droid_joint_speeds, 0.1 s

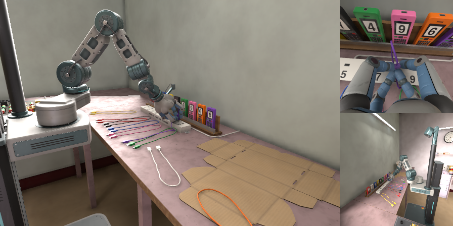R joints -50 88 33 126 -25 -12 96, 602 -33 51, 66 1 -75, -49 -75 -45, 2, tips 0 -15 152, 22 0 156, 0 6 150, -10 0 152. Torso joints 579. Base. Camera -40 -921 416, 54 79 -30, 83 -56 1

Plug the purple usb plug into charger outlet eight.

[-0.01, 0.00, -0.03, 0.01, 0.00, 0.02, 0.01, 1.00, 0.000, 0.000, 0.000, -0.011, 0.025, -0.013, 0.000, 0.000, 0.000, 0.000, 0.000, 0.000, 0.001, 0.000, 0.000, 0.00]
